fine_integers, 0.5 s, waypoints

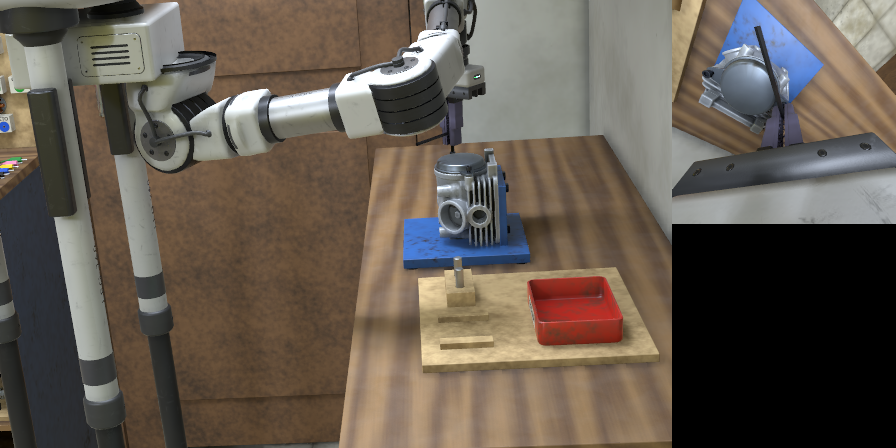R 638 241 174, 0 0 -100, -78 62 0, 4. Base. Camera 628 -1573 657, -10 94 -32, 99 8 -8
63804,24149,17410,13601,-28259,23,422,0,0,0

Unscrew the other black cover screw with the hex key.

63778,24210,17550,-3694,-31150,47,0,-8,-4,0
